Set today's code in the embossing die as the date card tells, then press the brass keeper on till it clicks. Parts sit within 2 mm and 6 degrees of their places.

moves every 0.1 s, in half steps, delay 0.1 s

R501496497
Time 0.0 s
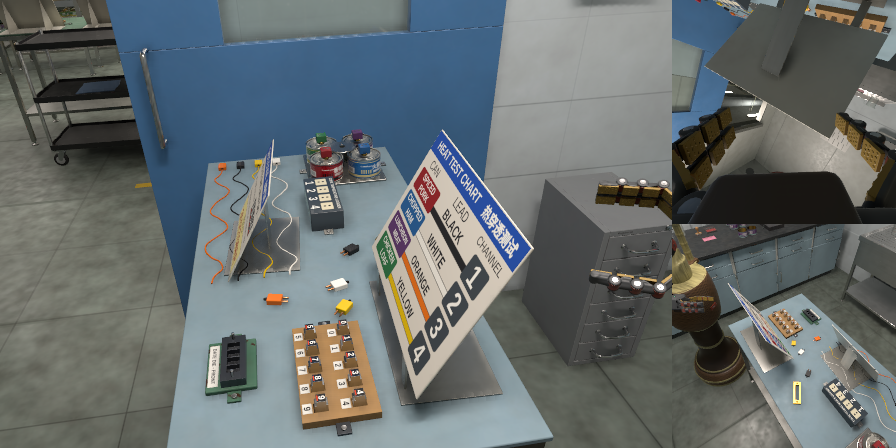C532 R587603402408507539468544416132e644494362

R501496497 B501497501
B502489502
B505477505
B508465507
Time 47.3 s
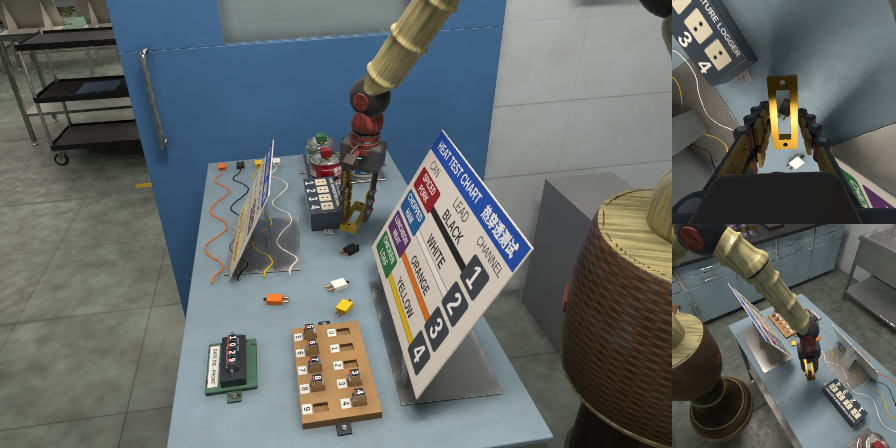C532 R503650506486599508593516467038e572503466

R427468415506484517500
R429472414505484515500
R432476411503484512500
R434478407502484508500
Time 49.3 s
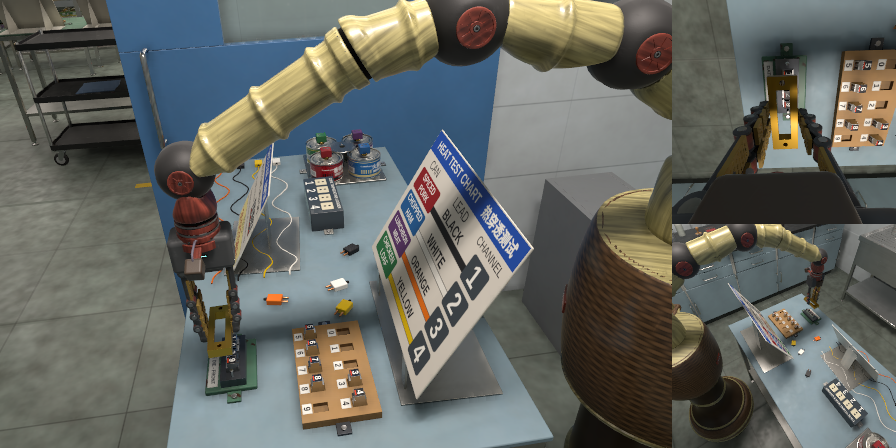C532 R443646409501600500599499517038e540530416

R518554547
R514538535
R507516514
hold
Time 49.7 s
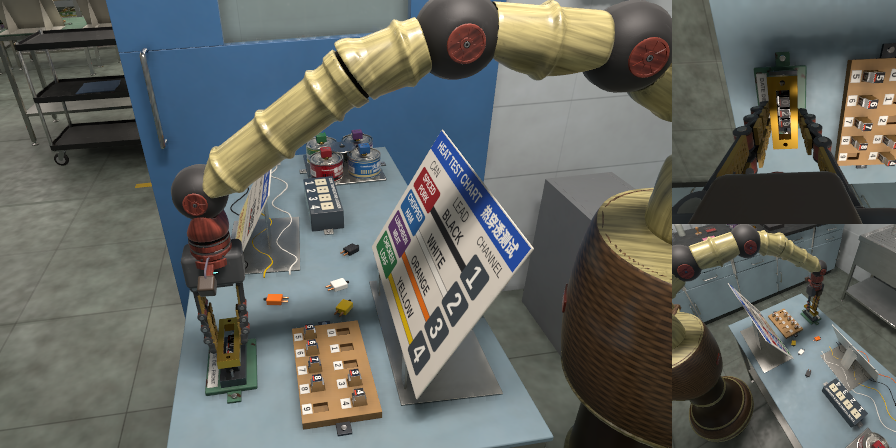C532 R445657416500600499599500514038e538535418

hold
R504494500
R505494502500502500500
hold
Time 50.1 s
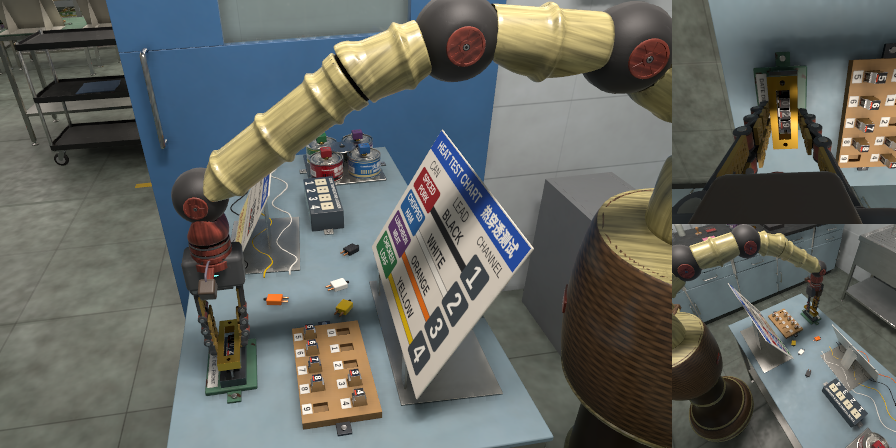C532 R445657415500600500599500515038e538536418

hold
hold
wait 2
R506494504
hold
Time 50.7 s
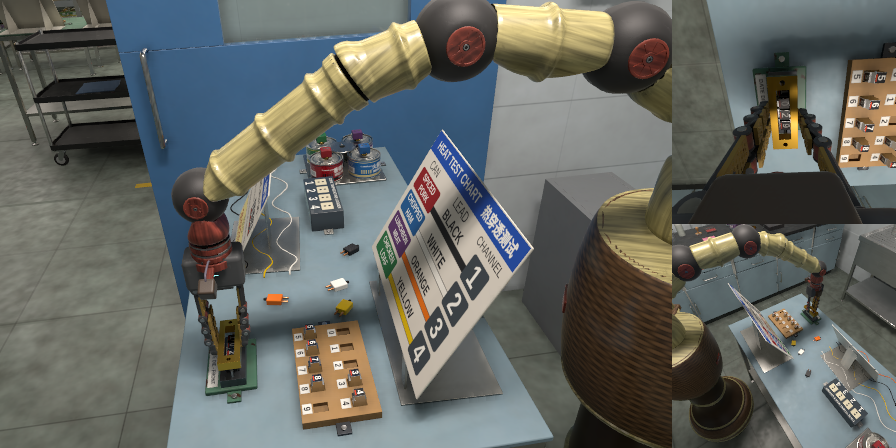C532 R445657416500600500599500514038e538536418

hold
hold
R503498501
R501502502
R501506502
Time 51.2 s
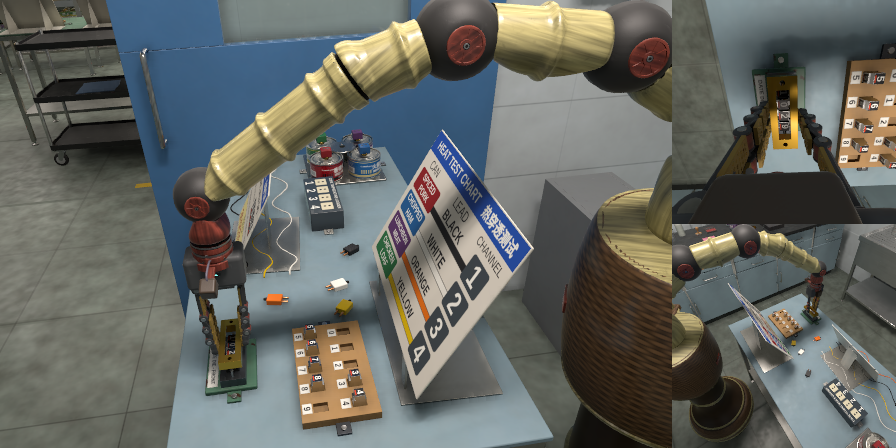C532 R445658416500600500599500514038e538536418

R503504501
R504502500
R503500501
R504502503
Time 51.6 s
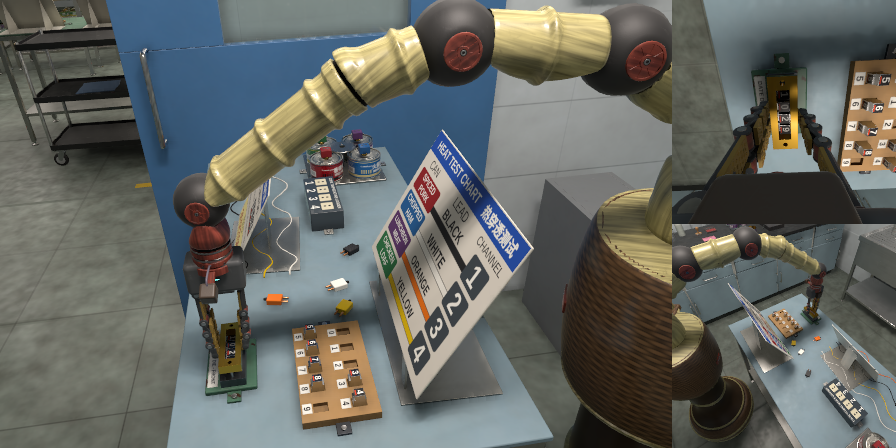C532 R445660416500600500599500514038e537537418

R505506502
R503506501
R504506500
R503506501
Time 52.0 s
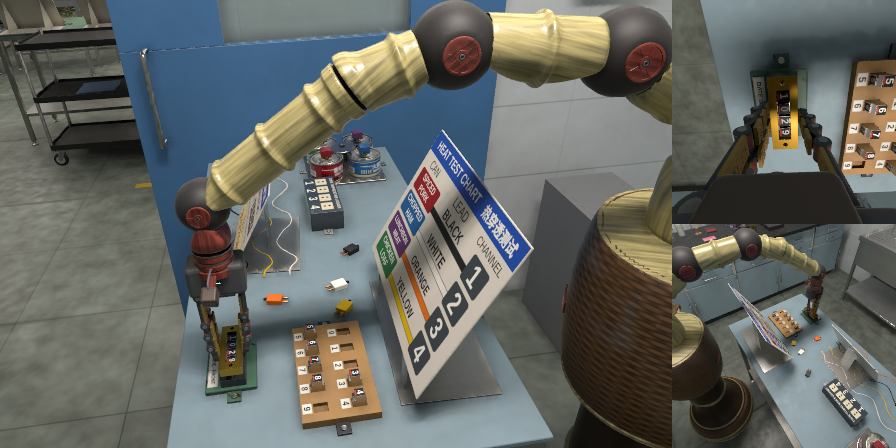C532 R445662416500600500599500514038e537539418

R504504500
R503500501
hold
hold
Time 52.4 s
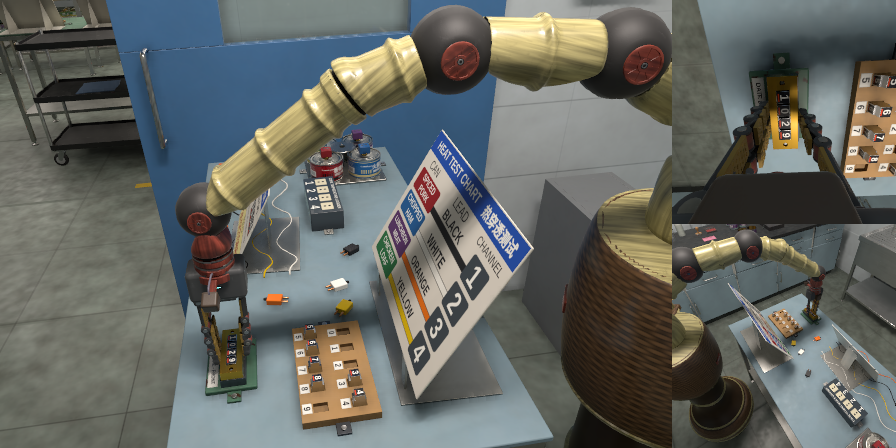C532 R445664416500600500599500514038e537540418

R504502500
R504510500
R504514500
R505520502
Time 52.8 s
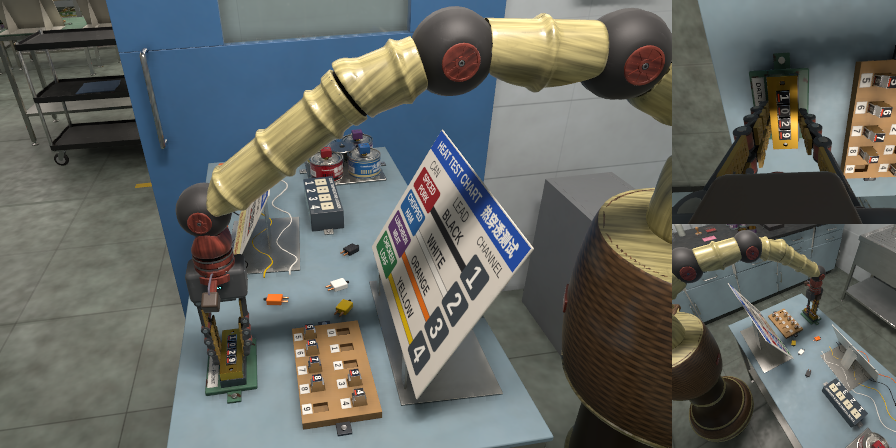C532 R445664416500600500599500514038e536541418

R505522502
R505526502
R504526500500500500500
hold
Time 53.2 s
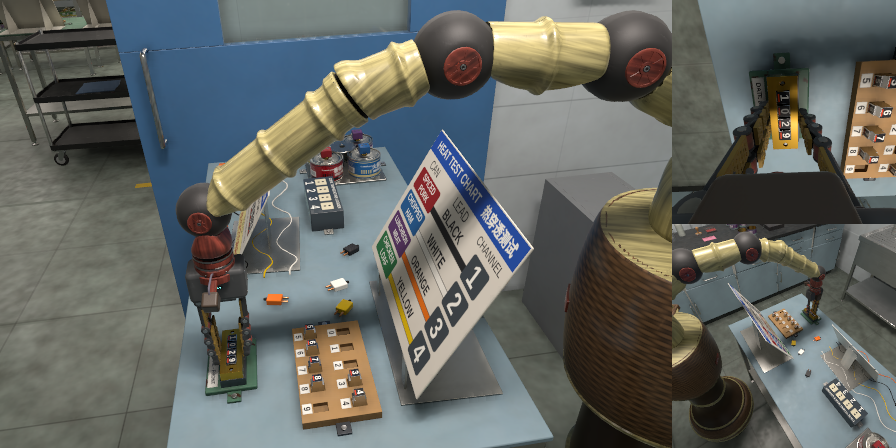C532 R445664416500600500599500514038e536542418

hold
R503512501
R503500501
R503492501
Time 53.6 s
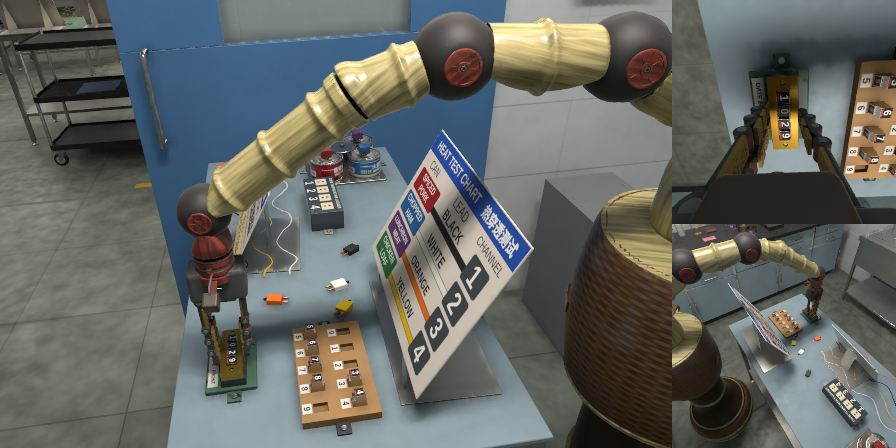C532 R445664416500600500599500514038e536543418

R503484501
R503482501
hold
hold
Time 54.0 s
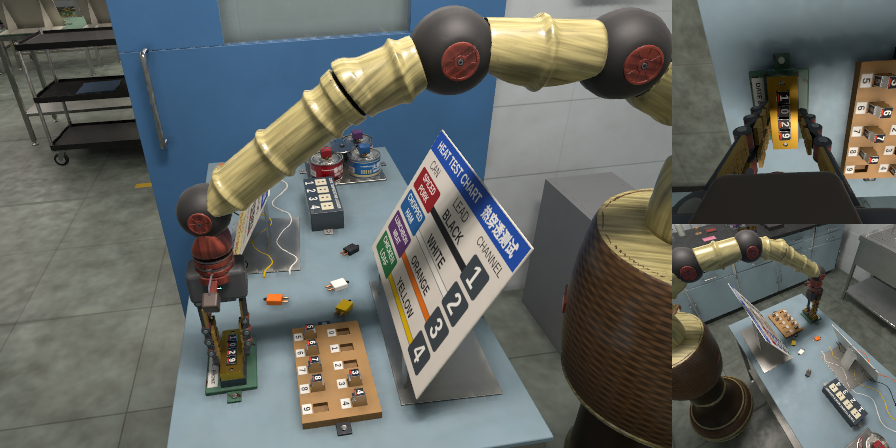C532 R445664416500600500599500514038e537540418

R503484501500500500525
hold
hold
hold
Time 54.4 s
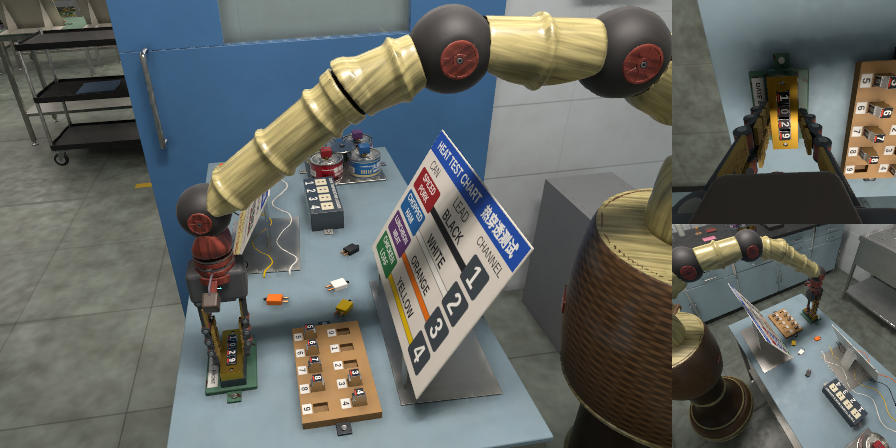C532 R445664416500600500599500514039e537539418

hold
hold
hold
hold
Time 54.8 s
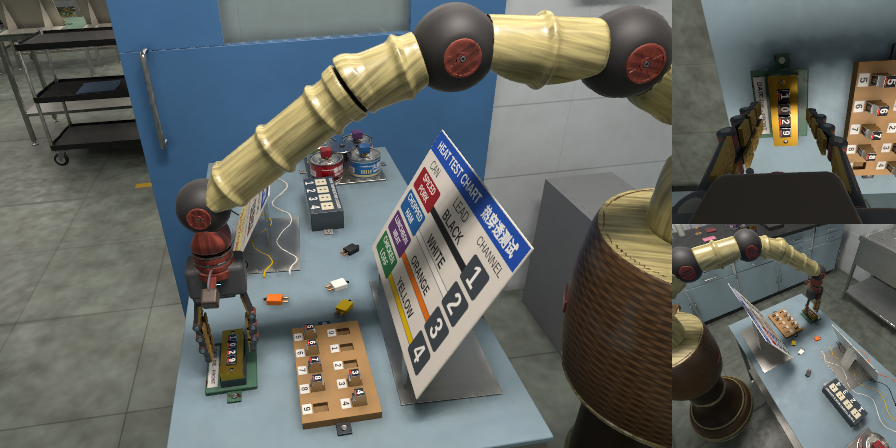C532 R445662416499600500599500514063e537539418

R507490501
R507476501
R505452502500500504500
R505430502499500512500
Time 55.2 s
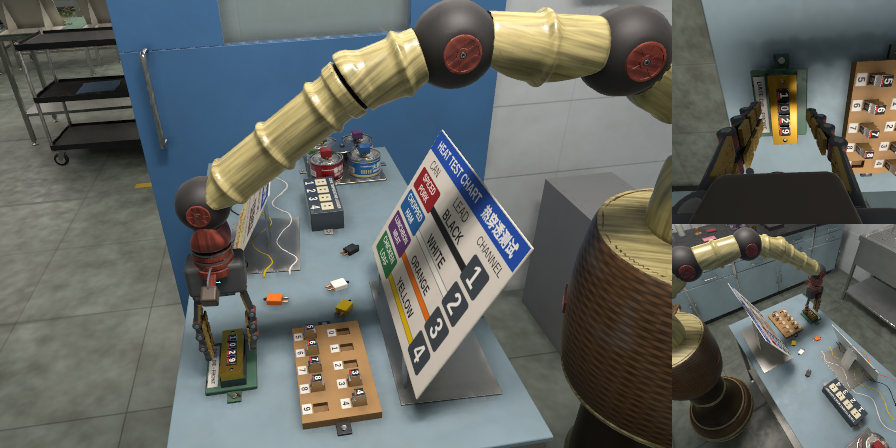C532 R445660416499600500599500514063e537538418

R509414500499500521500
R513404500500500529500
R514406502500500533500
R512410503500500533500
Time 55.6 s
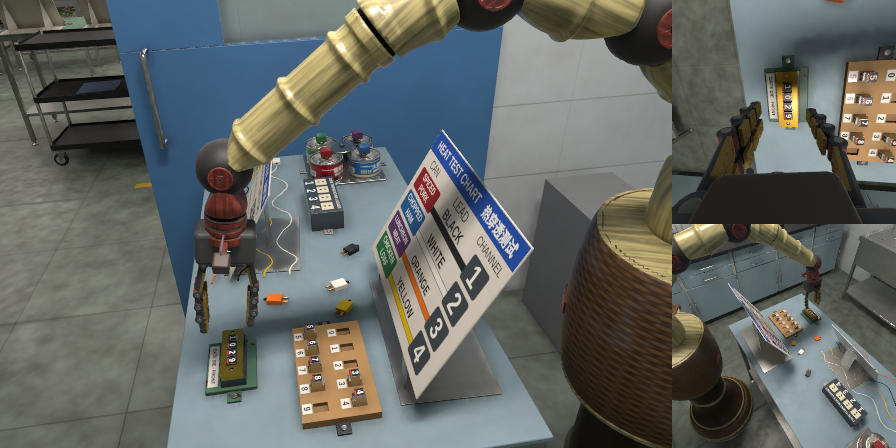C532 R447644416483599500598517514063e545520419

R510428502499500527500
R507446501500500518500
R505470502498500510500
R503486501500500504500
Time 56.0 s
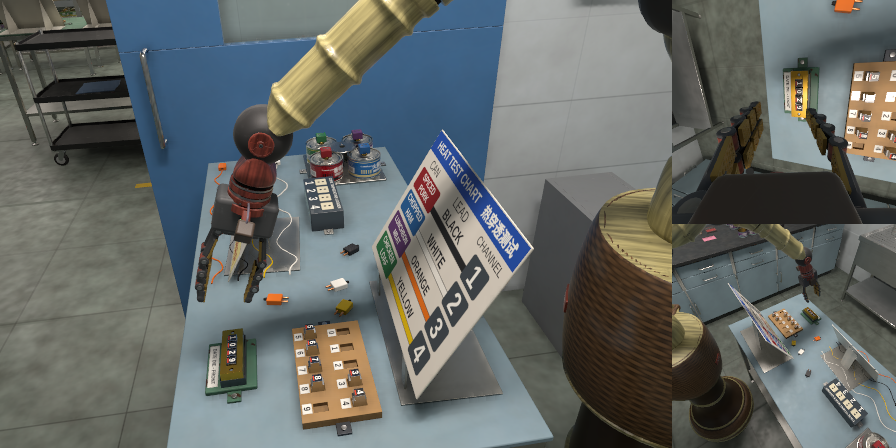C532 R448631416467594499593533514063e557505419

hold
R504496500
hold
hold
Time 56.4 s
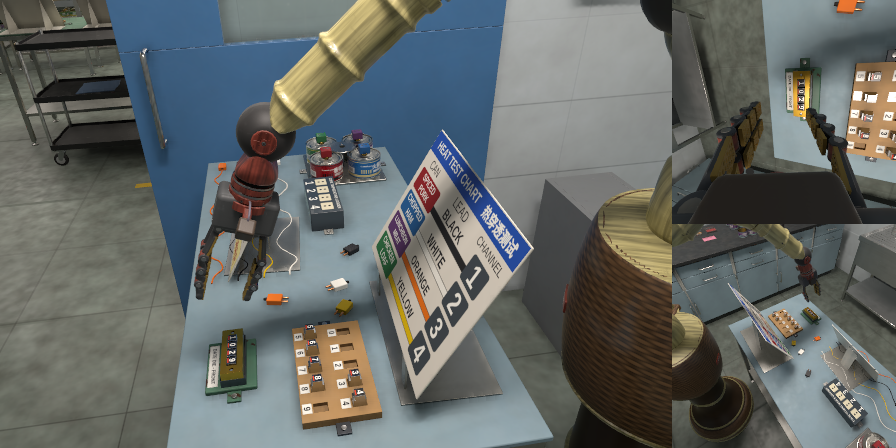C532 R448630416466594499593534514063e558503419

hold
hold
hold
hold
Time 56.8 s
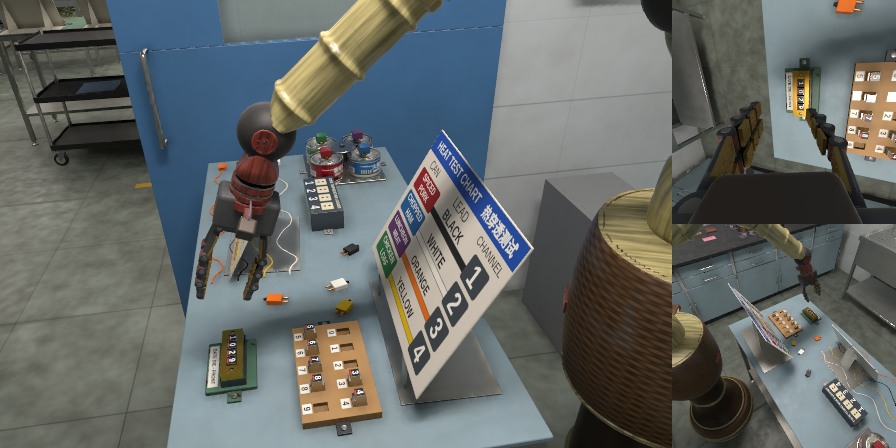C532 R448630416466594499593534514063e558503419

hold
hold
hold
hold
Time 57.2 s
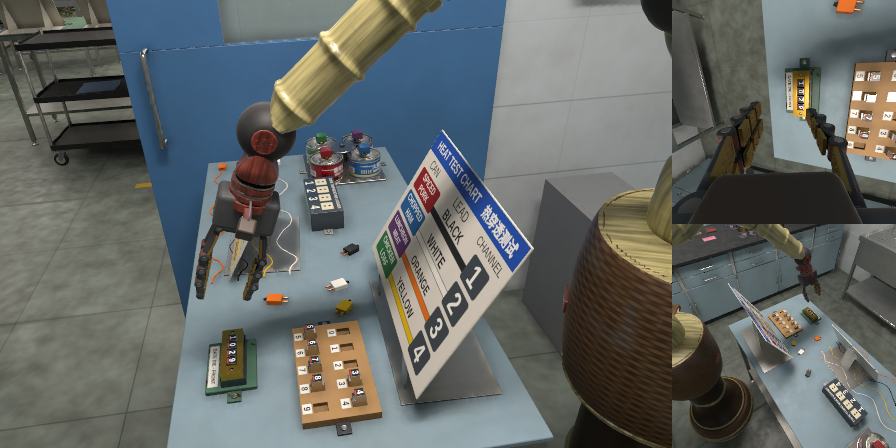C532 R448630416466594499593534514063e558503419

done
